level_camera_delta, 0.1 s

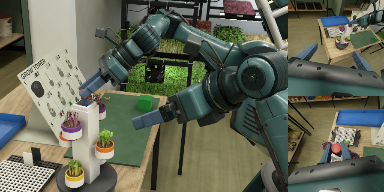R -139 390 878, -74 66 -14, -19 0 98, 28. L 43 298 594, -64 56 52, 63 0 78, 110. Base. Camera 737, 2 41 91, 100 -4 0

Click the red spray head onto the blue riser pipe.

R500504500500500500490
